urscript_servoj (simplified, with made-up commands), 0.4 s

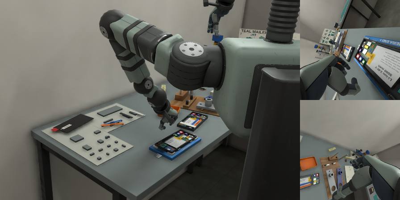R joints 142 -3 57 75 61 -23 -11, 562 11 403, 0 0 -100, 100 0 0, 81, tips 13 -10 103, 18 89 104, 3 90 105, -11 90 102. L joints 112 41 12 125 -16 31 -98, 425 193 44, 22 11 -97, -66 75 -6, 17, tips 14 -19 91, 14 -59 91, 6 -37 62, -9 -34 55. Torso joints 821. Base. Camera -673 388 618, 92 -10 -38, -9 -99 5
right: servoj([2.4770, -0.0479, 1.0007, 1.3078, 1.0654, -0.3954, -0.1891])
right: rq_move(0)
right: set_thumb([0.013, -0.010, 0.103])
right: set_index([0.018, 0.089, 0.104])
right: set_middle([0.003, 0.090, 0.105])
right: set_ring([-0.011, 0.090, 0.102])
left: servoj([1.9576, 0.7155, 0.2126, 2.1773, -0.2824, 0.5436, -1.7062])
left: rq_move(201)
left: set_thumb([0.014, -0.019, 0.091])
left: set_index([0.014, -0.059, 0.091])
left: set_middle([0.006, -0.037, 0.062])
left: set_ring([-0.009, -0.034, 0.055])
set_torso([0.821])
set_base([0.000, 0.000, 0.0000])

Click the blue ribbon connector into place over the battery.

right: servoj([2.4764, -0.0461, 1.0001, 1.3084, 1.0647, -0.3949, -0.1900])
left: servoj([2.0747, 0.8080, 0.0842, 1.8949, -0.2550, 0.0610, -1.6533])
left: rq_move(199)
left: set_thumb([0.014, -0.018, 0.091])
left: set_index([0.014, -0.060, 0.091])
